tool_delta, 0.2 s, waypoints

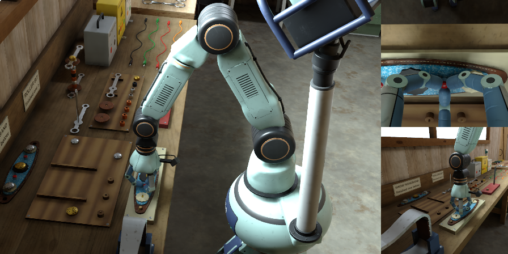R -60 1063 1134, 0 100 0, -56 0 -83, 8, tips 0 -12 132, 10 6 132, -10 6 132. Base. Camera 1090, 5 59 81, 100 -8 0

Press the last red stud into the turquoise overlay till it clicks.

R500500505500500500492t500509493i489492491m511492491 B500500500
